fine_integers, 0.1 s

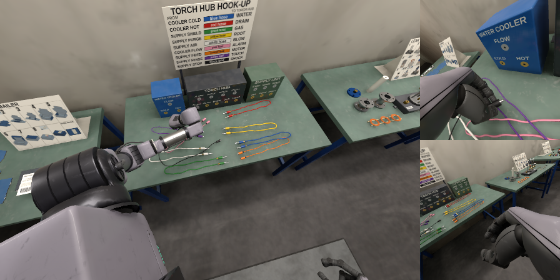R 422 -243 278, -29 63 -72, 95 27 -14, 22, tips 15 29 124, 22 66 125, 5 66 125, -11 40 66, -27 38 60. L 311 577 104, 5 6 -100, 58 -81 -2, 8, tips 14 -34 124, 21 -57 126, 5 -58 125, -12 -43 55, -28 -40 51. Base. Head 58 62. Camera 194 55 876, 25 40 -88, 85 -53 0
42185,-24304,27809,-15182,-18884,-4408,2219,1490,2850,12401,2214,6573,12514,500,6567,12505,-1132,4032,6609,-2709,3783,5952,31099,57715,10445,-29535,-9426,-997,823,1446,-3403,12449,2129,-5691,12578,500,-5761,12492,-1177,-4276,5549,-2774,-4011,5057,0,0,0,10115,10828

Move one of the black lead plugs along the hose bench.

42165,-24302,27794,-15186,-18888,-4398,2204,1488,2834,12403,2189,6594,12535,500,6506,12512,-1121,4023,6543,-2681,3782,5883,27491,60330,10367,-28586,-11936,-905,0,1670,-4970,11943,2031,-4749,12243,500,-5164,12193,-1159,-4216,5599,-2749,-4001,5080,1,-1,0,10113,10828
